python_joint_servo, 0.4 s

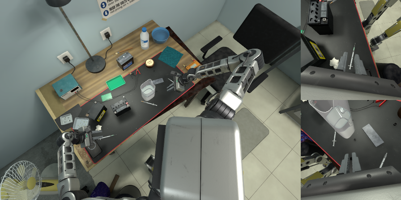R joints 4 94 -48 119 -90 18 -21, 330 -327 90, 38 41 -83, 62 -78 -9, 9. L joints 66 41 -84 67 -66 77 -109, 465 190 98, -27 -52 -81, -82 57 -9, 22. Torso joints 446. Base. Camera 159 77 1019, 22 -26 -94, -77 -64 0
right.servo_j([0.067, 1.635, -0.841, 2.074, -1.564, 0.316, -0.369])
right.gripper.move(0.009)
left.servo_j([1.147, 0.717, -1.467, 1.164, -1.158, 1.351, -1.907])
left.gripper.move(0.022)
torso.move(0.446)
base.move(0.000, 0.000, 0.000)

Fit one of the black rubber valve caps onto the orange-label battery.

right.servo_j([0.445, 1.763, -1.133, 2.074, -0.743, 0.423, -1.013])
right.gripper.move(0.007)
left.servo_j([1.089, 0.738, -1.381, 1.193, -1.011, 1.354, -1.982])
torso.move(0.445)
